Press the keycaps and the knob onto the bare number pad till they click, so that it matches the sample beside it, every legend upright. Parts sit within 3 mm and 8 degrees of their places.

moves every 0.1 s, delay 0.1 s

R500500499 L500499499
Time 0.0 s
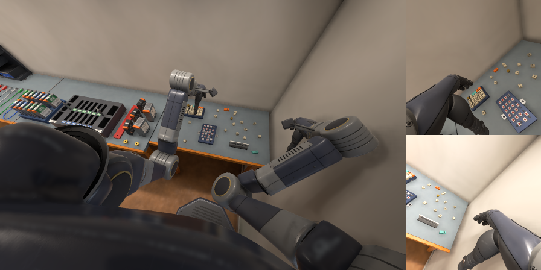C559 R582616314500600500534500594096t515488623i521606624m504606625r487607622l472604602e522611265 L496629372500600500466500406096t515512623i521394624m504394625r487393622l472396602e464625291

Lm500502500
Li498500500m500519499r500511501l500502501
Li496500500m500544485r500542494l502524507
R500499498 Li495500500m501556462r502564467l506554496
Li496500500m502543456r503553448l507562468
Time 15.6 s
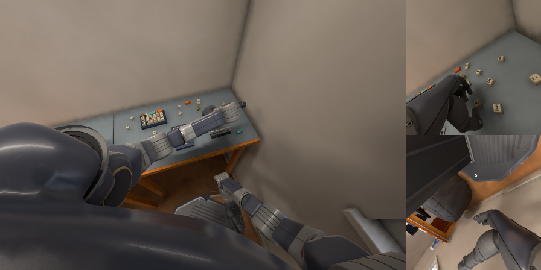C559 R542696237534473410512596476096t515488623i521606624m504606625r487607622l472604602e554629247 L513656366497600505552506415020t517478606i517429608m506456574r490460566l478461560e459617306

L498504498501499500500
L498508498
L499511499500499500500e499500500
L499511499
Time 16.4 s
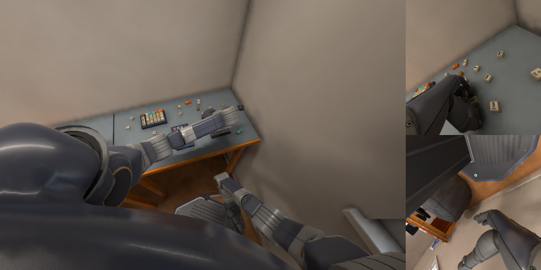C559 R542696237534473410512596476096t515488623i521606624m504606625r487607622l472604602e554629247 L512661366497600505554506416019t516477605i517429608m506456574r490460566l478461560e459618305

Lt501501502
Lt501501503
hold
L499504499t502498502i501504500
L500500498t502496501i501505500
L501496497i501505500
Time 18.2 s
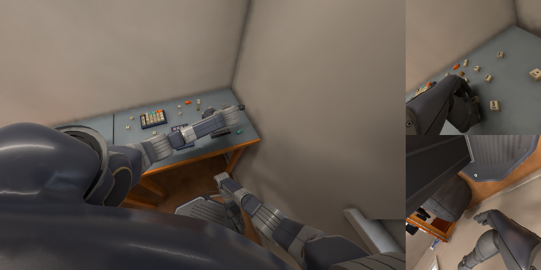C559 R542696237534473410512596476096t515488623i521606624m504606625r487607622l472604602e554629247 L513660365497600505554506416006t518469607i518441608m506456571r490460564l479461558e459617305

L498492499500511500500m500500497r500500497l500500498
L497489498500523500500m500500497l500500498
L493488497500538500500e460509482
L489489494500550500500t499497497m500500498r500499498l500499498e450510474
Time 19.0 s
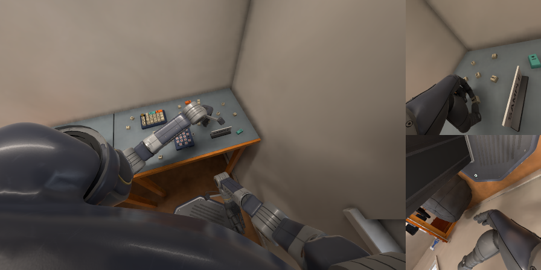C559 R543696237534473410512596476096t515488623i521606624m504606625r487607622l472604602e554629247 L505652361502600505456506410005t518469607i518441609m506456566r490459559l478460554e433622291

L462491476500541500500e450479486
L457493472500537500500e454477485
L454495470499530500500e461479478
L454496470499523500500
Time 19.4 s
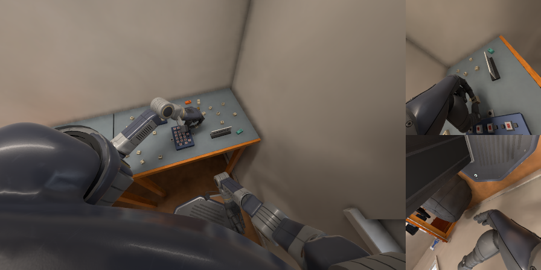C559 R543696237534473410512596476096t515488623i521606624m504606625r487607622l472604602e554629247 L486648349506600504412507453005t518469607i518441609m506456566r490459559l478460554e409612280

L456499471499516501500
L461502474498510501500
L471507481498505501500
L481510487499503501500
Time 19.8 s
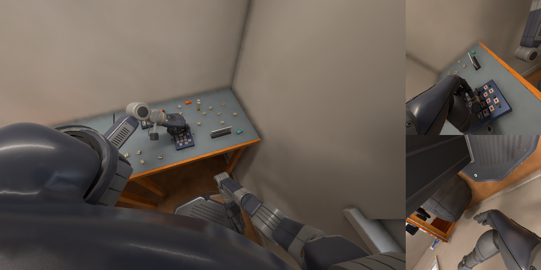C559 R543696237534473410512596476096t515488623i521606624m504606625r487607622l472604602e554629247 L471649339506600503405507469005t518469607i518441609m506456566r490459559l478460554e402609267

L490507493
hold
hold
hold
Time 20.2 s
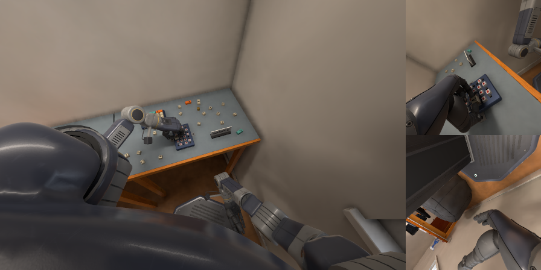C559 R543696237534473410512596476096t515488623i521606624m504606625r487607622l472604602e554629247 L468651337506600502405506470005t518469607i518441609m506456566r490459559l478460554e402609264

L500502500500497500500
L501505501500494500500
L501506500
L500504499
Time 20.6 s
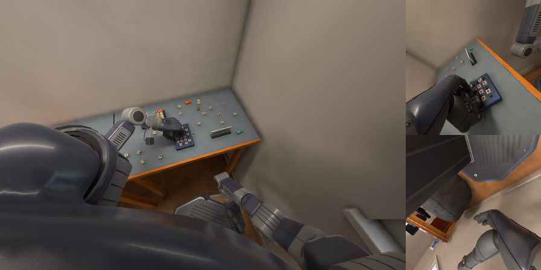C559 R543696237534473410512596476096t515488623i521606624m504606625r487607622l472604602e554629247 L468653338506600502407506465005t518469607i518441609m506456566r490459559l478460554e403610263

L500502499
hold
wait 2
Lt499499499i500503498
Lt499500500i500501500
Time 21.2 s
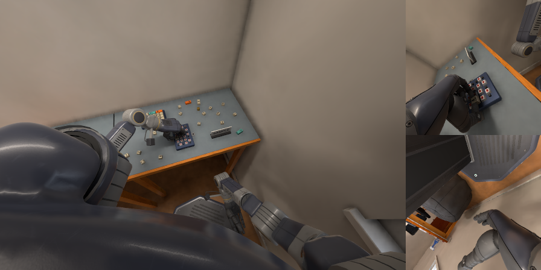C559 R543696237534473410512596476096t515488623i521606624m504606625r487607622l472604602e554629247 L468654338506600502407506465005t518469607i518441609m506456566r490459559l478460554e403611263

Lt500502500i500498500
Lt501503500i500497500
Lt501503500
Lt500501500i499497500m500500501r500500501l500500501
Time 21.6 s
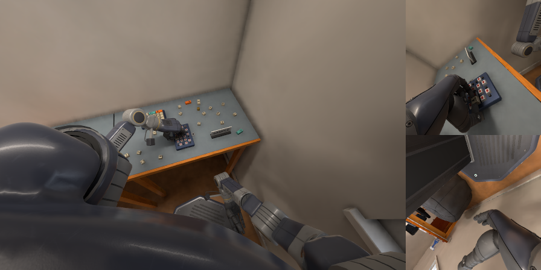C559 R543696237534473410512596476096t515488623i521606624m504606625r487607622l472604602e554629247 L468654338506600502407506465009t518471607i518439609m506456566r490459559l478460554e403611263

Lt500498499i500498499m500500504r500500502l500501502
L500498499t499498499i500499499m500500506r500501505l501501504
L500495499499500502500l501501504
L501491499498500505500t499499500m500500504r500501504
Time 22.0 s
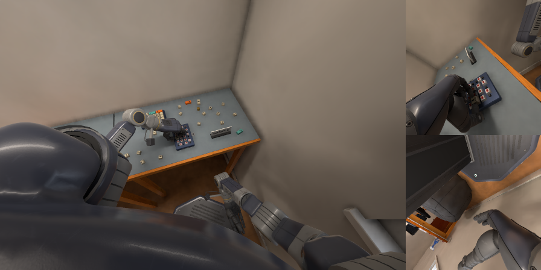C559 R543696237534473410512596476096t515488623i521606624m504606625r487607622l472604602e554629247 L468653338505600502407506465009t518470606i518436608m506457571r490460563l479461557e403610264

L501492500498499505500t500499500r500500502l500500502
hold
L501498499500500501500m500500501r500500501
hold
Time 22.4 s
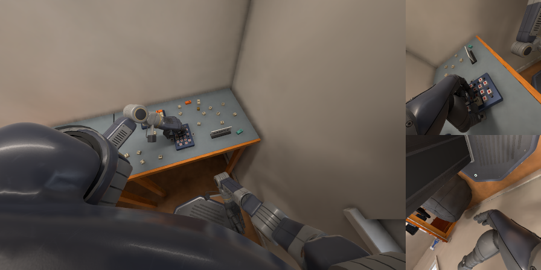C559 R543696237534473410512596476096t515488623i521606624m504606625r487607622l472604602e554629247 L468651338500600500407500464008t517469606i518436608m506457574r490460565l479461559e402609266

hold
L500499498t500496500i501505500
L500499497
L501500497t500496500i500505500
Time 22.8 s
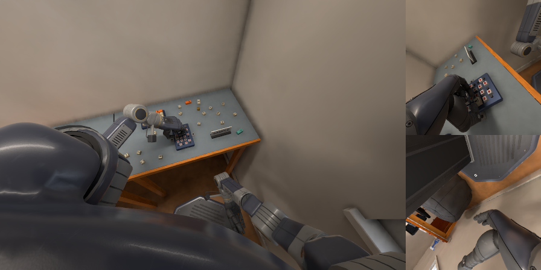C559 R543696237534473410512596476096t515488623i521606624m504606625r487607622l472604602e554629247 L468651337500600500407500464003t518467606i519440608m506457574r490460566l479461559e402609266

Li500505500
Lt500498500i500505500
L500500499i501505500
Lt500498500i501505499
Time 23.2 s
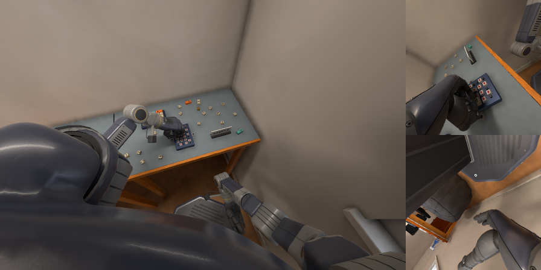C559 R543696237534473410512596476096t515488623i521606624m504606625r487607622l472604602e554629247 L468651337500600500407500464000t518464606i519445608m506457574r490460566l479461559e402609266

L501501499t500497500
L501502499t500497500
L501503499t500496500
L500507499t500496500i500501500
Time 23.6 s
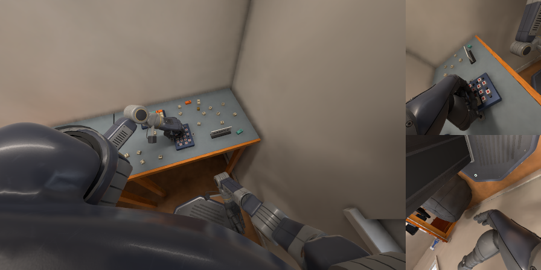C559 R543696237534473410512596476096t515488623i521606624m504606625r487607622l472604602e554629247 L468652337500600500407500464000t518461607i519448608m506457574r490460566l479461559e402609266

L500511499t500500499
L500514498t500498498i500503499m500500499r500500499
L499518498t501497499i501504499m500500497r500500497l501500497
L498518499i500503500
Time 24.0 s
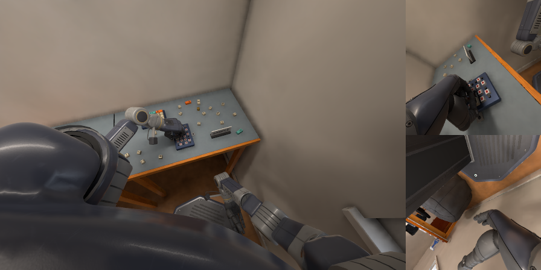C559 R543696238534473410512596476096t515488623i521606624m504606625r487607622l472604602e554629248 L468654338501600501407502464000t517461604i520450604m506457573r490460565l479461559e403610266

Lm500500497r500500497
Lm500500497r500500497l501500498
Lm500500497l500500498
L498514499t501496501r500500498
L498501499t500501502i499497503m500501500r500499500e496497502
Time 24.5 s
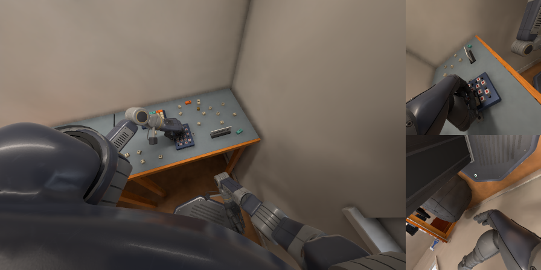C559 R543696238534473410512596476096t515488623i521606624m504606625r487607622l472604602e554629249 L468654338502600501407502464000t517461603i520449604m507457569r490460561l479461555e403610266

L500489500t500509504i498487504m500500502r500500502l500500502e494494506
L507486505500497501500t499515503i497481502m500499504l500501503e498497510
R500499499 L517489512501494500500t500515501i498483501m500499504r500500502
L530495522501489499500t500510500m500500502r500500502l500500502
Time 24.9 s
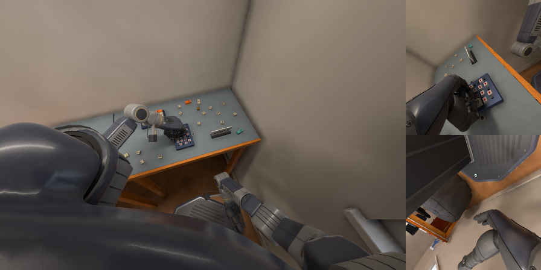C559 R543696237534473410512596476096t515488623i521606624m504606625r487607622l472604602e554629247 L470650339500600500408500462010t517471607i517435608m507456571r490460563l479461557e403609270

L542499532501484499500m500500502r500500502
L552502541501482499500r500500502l500500501
L558503546502481498500l500500501
L561505547503480498500r500500501e542502551
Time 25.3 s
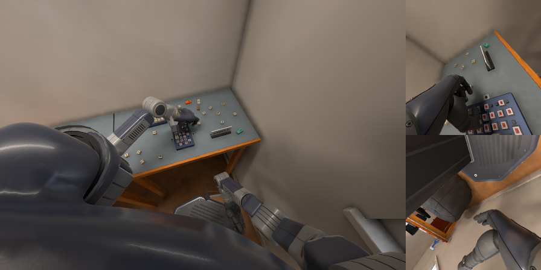C559 R543696237534473410512596476096t515488623i521606624m504606625r487607622l472604602e554629247 L489650355502600500419501441020t517477607i517429608m507456574r490460565l479461558e415613289

L561507546503480498500e546497550
L556508543503480499500e548495543
L548509537503482499500e547494534
L536510527503486499500e537495522
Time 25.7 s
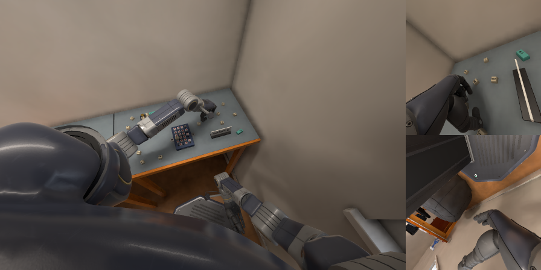C559 R542696237534473410512596476096t515488623i521606624m504606625r487607622l472604602e554629247 L513654374502600503439504421020t517477607i517429608m507456574r490460565l478461559e434611308

L523511517502491499500
L511507508
L503501503
hold
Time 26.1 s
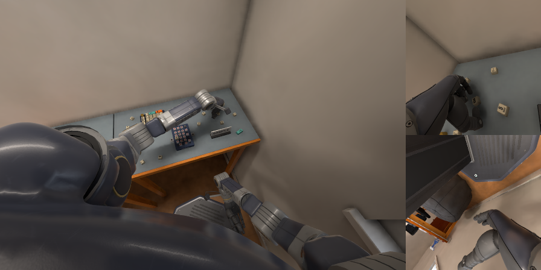C559 R542696237534473410512596476096t515488623i521606624m504606625r487607622l472604602e553629247 L521658380503600504448505415020t517477607i517429608m507456574r490460565l478461559e441610311

hold
hold
hold
L500503499500498500500t500495500i500505500
L500507499500496500500
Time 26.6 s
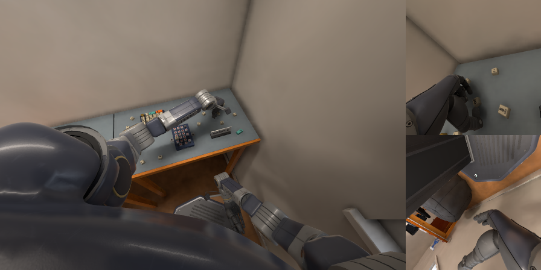C559 R542696237534473410512596476096t515488623i521606624m504606625r487607622l472604602e554629247 L522658381503600505448506415020t517477607i517429608m507456574r490460565l478461559e441610311

L500506498i500505500
Li500505500
L500500499t500499500i501505500
Lt501498500i501505500
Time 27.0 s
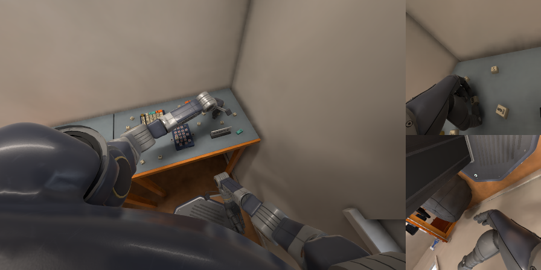C559 R542696237534473410512596476096t515488623i521606624m504606625r487607622l472604602e554629247 L522660381503600505451506413012t517472607i517435608m507456574r490460565l478461559e442611310

Lt501497500i501505500
Lt500496500i500505500
Lt500496500i501505500
Lt500499499i500501499
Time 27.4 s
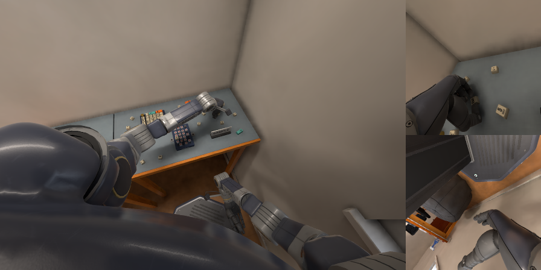C559 R542696237534473410512596476096t515488623i521606624m504606625r487607622l472604602e554629247 L522660381503600505451506413006t518470607i518441608m507456574r490460565l478461559e442611311

Lt500499498i500503498m500500499
Lt500498498m500500497r500500498l501499498
L500498499t500497498i501504498r500500497
L499496498m500500497l501499497
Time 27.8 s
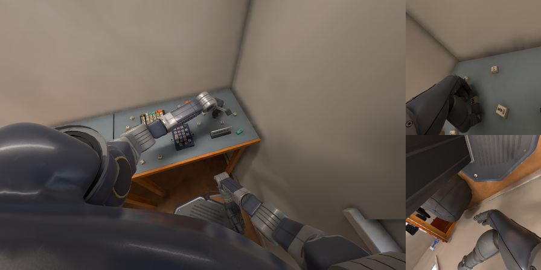C559 R542696237534473410512596476096t515488623i521606624m504606625r487607622l472604602e554629247 L522660381503600505451506413006t518469607i518441608m507456572r490460565l479461558e442611311

L492492495500503500500m500500497r500500497
L482490490500507500500m500500497r500500497l500500498
L467487484500512500500
L454485477500518500500t500498499m500500497r499499498l500500498e456502477
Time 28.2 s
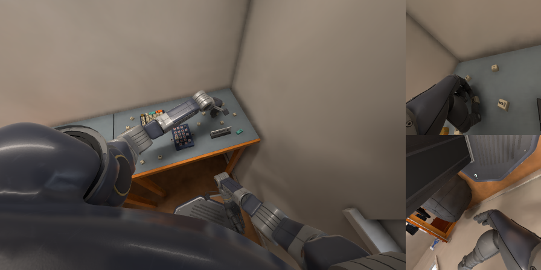C559 R542696237534473410512596476096t515488623i521606624m504606625r487607622l472604602e553629247 L518657379503600505447506415006t518469607i519440608m507456569r491460561l479460556e438612308

L444484471500521500500e449498470
L437485468500522500500
L435487467499523500500
L436489467499523500500r500499499l500499499
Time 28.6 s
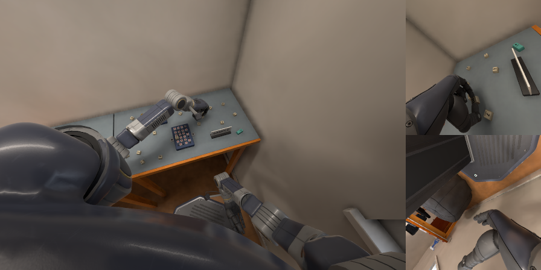C559 R543696237534473410512596476096t515488623i521606624m504606625r487607622l472604602e554629247 L492650366505600505423507437005t518469607i519440608m507456566r490460560l479460554e414611290

L442493470499522500500
L449498474499520501500
L462505480499516501500
L475510486499510500500
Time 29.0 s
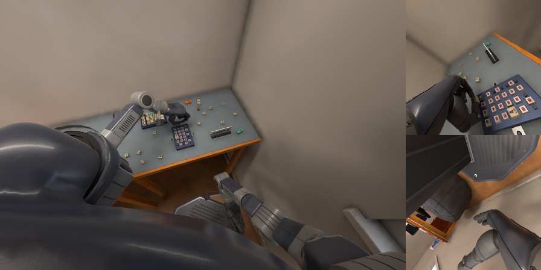C559 R543696237534473410512596476096t515488623i521606624m504606625r487607622l472604602e554629247 L468648354506600503407507463005t518469607i519440608m507456566r490459559l478459553e405609278

L488508493499505500500
hold
L500500499
hold
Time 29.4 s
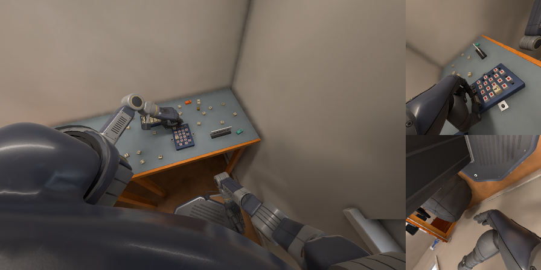C559 R543696237534473410512596476096t515488623i521606624m504606625r487607622l472604602e554629247 L464651352506600502405507470005t518469607i519440608m507456566r490459559l478459553e404609276

hold
L500502500500497500500e499499498
L500505500500494500500e500502495
L500505500500495500500
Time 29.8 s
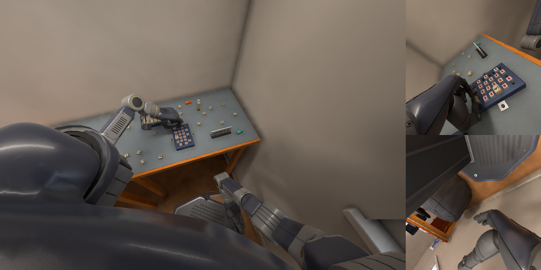C559 R543696237534473410512596476096t515488623i521606624m504606625r487607622l472604602e554629247 L463652352506600502406507465005t518469607i519440608m507456566r490459559l478459553e404609275

L500504499
L500503499
hold
hold
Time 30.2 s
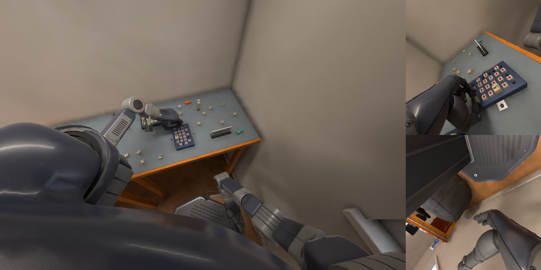C559 R543696237534473410512596476096t515488623i521606624m504606625r487607622l472604602e554629247 L463654352506600502407507464005t518468607i519440608m507456566r490459559l478459553e405610274

hold
Li500504499
Lt500499500i500501500
Lt500501500i500499500
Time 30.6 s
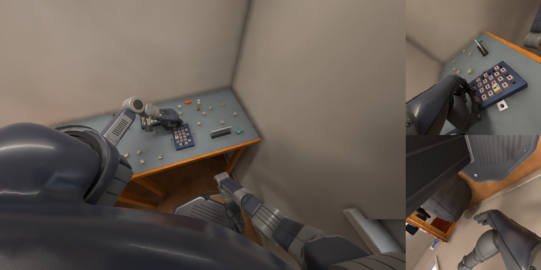C559 R543696237534473410512596476096t515488623i521606624m504606625r487607622l472604602e554629247 L463654352506600502407507464005t518468607i518440609m507456566r490459559l478459553e405610274

Lt500503500i500498500
Li500498499
Lt500501500
L501498499t500499500i500498500m500500502r500500502l500500501
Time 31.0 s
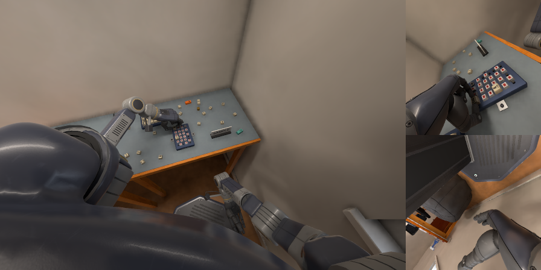C559 R543696237534473410512596476096t515488623i521606624m504606625r487607622l472604602e554629247 L463654352506600502407507464009t518471607i518438608m507456566r490459559l478459553e405610274

Li500498500m500500505r500501504l501502503
L500497499m500500506r500501504
L500493499499500503500t499499499m500500505r500501505l500500502
L501490499498500506500m500500504r500500502l500500502
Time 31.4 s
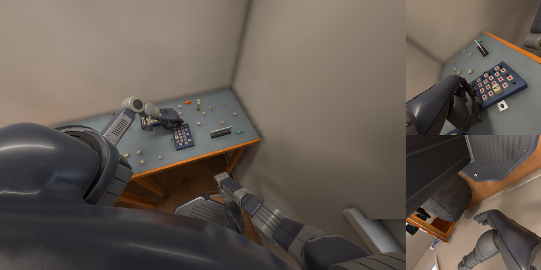C559 R543696237534473410512596476096t515488623i521606624m504606625r487607622l472604602e554629247 L463652352505600501407505464009t518470607i518436608m507456572r490460563l479461556e404609275

L501493499499500505500i499501500r500500502
Lr500500502l501501503
Ll500500502
hold
Lt500496500i501505499l500500501
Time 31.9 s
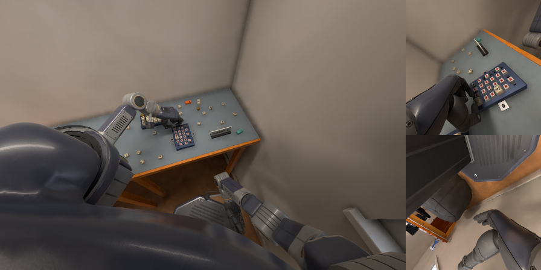C559 R543696237534473410512596476096t515488623i521606624m504606625r487607622l472604602e554629247 L463651352500600500407500464007t517469606i518437608m507456574r490460566l478461559e403608277

L502500498t500495500
Li501505500
L501500498i500505500
L501501498i500505500
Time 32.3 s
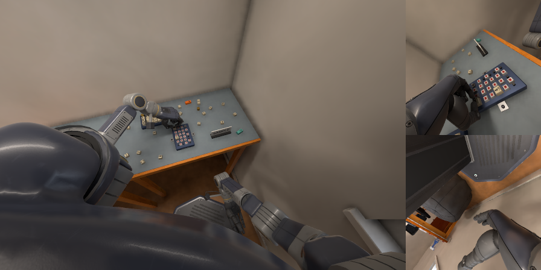C559 R543696237534473410512596476096t515488623i521606624m504606625r487607622l472604602e554629247 L463651352500600500407500464001t517465606i519442608m507456574r490460566l479461560e403608277

Lt500499500i500505500
L500501499t500498500i501505500
L500502499t500497500
L501503499t500497500
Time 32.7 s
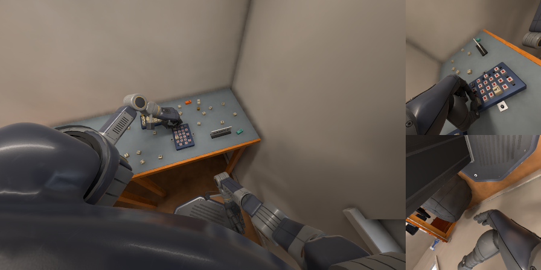C559 R543696237534473410512596476096t515488623i521606624m504606625r487607622l472604602e554629247 L463652352500600500407501464000t517463606i519448608m507456574r490460566l479461560e403608277

L501507499t500496500
L500511499t500496500
L500516498499500501500
L499520499
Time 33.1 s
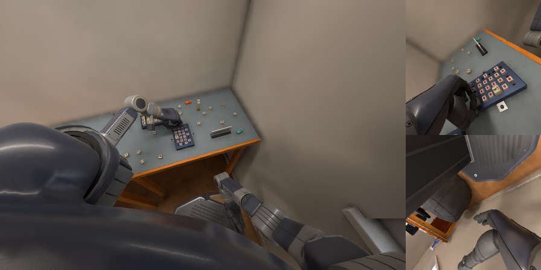C559 R543696238534473410512596476096t515488623i521606624m504606625r487607622l472604602e554629248 L464653353501600501407501463000t517460605i520449606m507456574r490460566l479461560e404609278

L500520498
L500520498t500498502
hold
Lt501503502i499497503
L500517498t501502501i499498502r500500499
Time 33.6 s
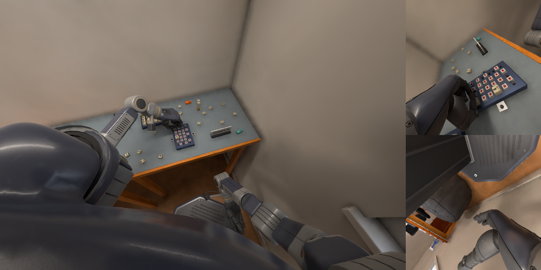C559 R543696238534473410512596476096t515488623i521606624m504606625r487607622l472604602e554629249 L464654353501600501407502463000t517461604i520449604m507456574r490460566l479461560e404609278

L500504498t500505502i498494503e498497501
L500490501499499501500t500509503i497485505e495493504
L502485513501489500500t500513504i497481504r500500501
L504487527502478499500t500512502i498485501r500500501
